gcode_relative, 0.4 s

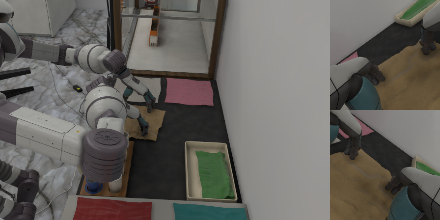R 607 -14 24, -5 1 -100, 98 -17 -5, 116, tips 21 -11 153, 30 126 154, 6 125 155. L 671 157 24, -5 1 -100, -95 31 5, 107, tips 22 6 153, 30 -121 154, 6 -122 154. Base. Camera 483 -1104 927, 21 79 -58, 97 -22 5

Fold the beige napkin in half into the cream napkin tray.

T1 G91 G1 X13.5 Y-6.3 Z-0.2 A0.0 B0.0 C0.0 S116.3
T1 M100 (middle) 0.7 1.2 -0.4
T2 G91 G1 X7.5 Y-0.4 Z-0.5 A0.0 B0.0 C0.0 S107.6
T2 M100 (middle) 0.1 0.6 1.0
